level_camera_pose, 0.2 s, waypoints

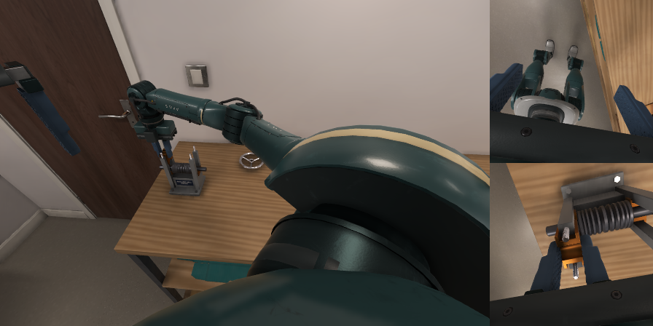R -281 405 513, 0 100 0, 100 0 -7, 24. L -243 126 130, 0 100 0, 58 0 81, 110. Base. Head -54 41. Camera 572, 0 66 75, 100 0 0
R430601378500600500600500493024 L439532282500600500558500581110 B500500500 E500500

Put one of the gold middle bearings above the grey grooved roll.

R430606378501600499600499493009 L439532283500600500558500581110
